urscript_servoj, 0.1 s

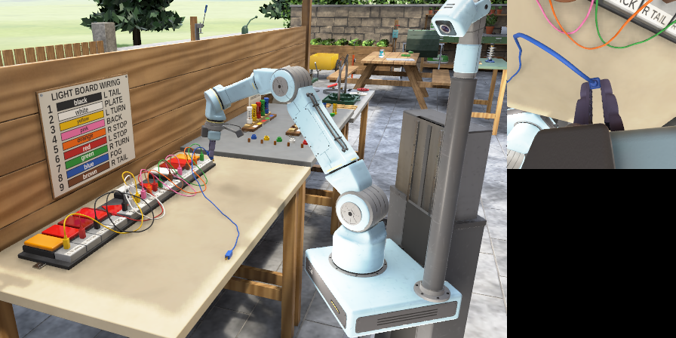R joints 57 35 0 77 -14 75 -79, 406 -483 976, 14 0 -99, -3 -100 0, 12. Torso joints 426. Base. Camera 631 1047 1460, -23 -91 -33, -97 24 0
servoj([0.9902, 0.6066, 0.0044, 1.3416, -0.2391, 1.3154, -1.3763])
rq_move(214)
set_torso([0.426])
set_base([0.000, 0.000, 0.0000])

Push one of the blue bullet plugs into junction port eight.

servoj([0.9471, 0.5997, 0.0114, 1.3758, -0.0615, 1.1059, -1.1531])
rq_move(255)
set_base([0.000, 0.000, -0.0001])
